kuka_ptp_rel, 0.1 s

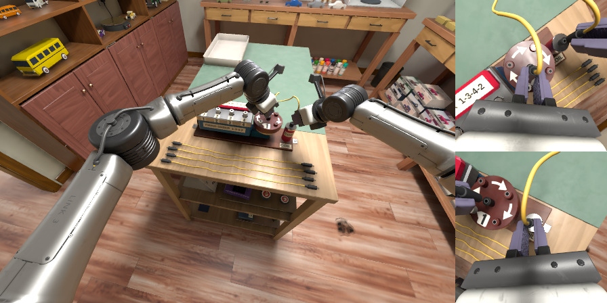R joints 97 31 -99 76 90 -49 12, 718 -138 134, 51 35 -78, 57 -82 0, 12. L joints 93 9 -86 58 88 -63 4, 717 -25 149, 38 -38 -85, -71 -71 0, 12. Torso joints 271. Camera 233 15 532, 59 12 -80, 20 -98 0

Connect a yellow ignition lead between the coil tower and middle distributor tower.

R: GRIP(0.0)
L: GRIP(0.2)
